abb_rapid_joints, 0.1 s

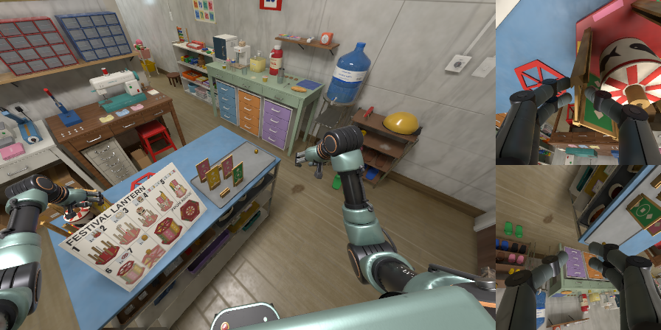R joints 20 20 117 20 -106 -66, 562 -305 319, 50 0 -87, 23 97 13, 26, tips 0 -22 146, 12 21 146, -12 21 147. L joints 35 39 49 41 -72 -101, 606 578 162, 36 -2 -93, -23 97 -11, 16, tips 0 17 145, 12 -16 146, -12 -16 146. Torso joints 842. Base. Camera 133 -11 804, 68 -10 -73, -15 -99 0
T_ROB_R: MoveAbsJ [20.5,19.5,116.7,20.2,-105.6,-65.8], vmax, fine, tool0;
T_ROB_R: g_MoveTo 26.3;
T_ROB_R: Set_thumb [0.0,-22.2,145.7];
T_ROB_R: Set_index [11.5,21.3,146.4];
T_ROB_R: Set_middle [-11.5,21.1,146.6];
T_ROB_L: MoveAbsJ [34.7,39.0,49.4,41.3,-72.0,-100.9], vmax, fine, tool0;
T_ROB_L: g_MoveTo 16.1;
T_ROB_L: Set_thumb [0.0,17.1,144.9];
T_ROB_L: Set_index [11.5,-16.4,146.3];
T_ROB_L: Set_middle [-11.5,-15.8,146.1];
Set_torso [841.7];
Set_base [0.0,0.0,0.0];

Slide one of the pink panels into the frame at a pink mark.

T_ROB_R: g_MoveTo 26.4;
T_ROB_R: Set_thumb [0.0,-22.3,145.7];
T_ROB_R: Set_index [11.5,21.4,146.3];
T_ROB_R: Set_middle [-11.5,21.2,146.6];
T_ROB_L: MoveAbsJ [34.6,39.3,50.3,41.5,-72.8,-100.4], vmax, fine, tool0;
T_ROB_L: g_MoveTo 18.5;
T_ROB_L: Set_thumb [0.0,19.7,144.9];
T_ROB_L: Set_index [11.5,-19.1,146.3];
T_ROB_L: Set_middle [-11.5,-18.4,146.0];
